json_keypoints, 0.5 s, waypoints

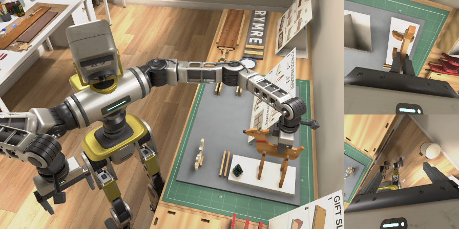R 374 -277 400, 0 0 -100, 0 -100 0, 110. L 541 425 218, 0 0 -100, 60 -80 0, 9. Base. Camera 907 -258 1141, -59 37 -72, 58 81 -7
{"right": {"points": [374.4, -277.1, 520.0, 374.5, -212.1, 400.0, 374.4, -342.1, 400.0]}, "left": {"points": [540.2, 424.4, 338.2, 549.5, 412.9, 218.2, 531.8, 436.5, 218.2]}, "base": [0.0, 0.0, 0.000]}

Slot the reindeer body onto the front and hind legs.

{"right": {"points": [374.2, -277.2, 520.1, 374.3, -212.2, 400.1, 374.2, -342.2, 400.1]}, "left": {"points": [541.1, 425.1, 330.3, 546.9, 416.9, 210.3, 535.0, 433.0, 210.3]}}
